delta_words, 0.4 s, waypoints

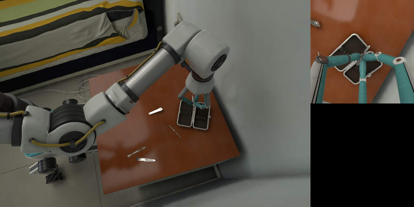R 86 651 273, -1 100 0, 99 1 11, 4, tips 0 -10 199, 6 5 198, -6 5 198. Base. Camera 702, -9 92 39, 100 10 0

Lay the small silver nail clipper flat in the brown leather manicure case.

R right 30 down 15 near 16 ccw 18 close 4t500507498i495495498m505496498
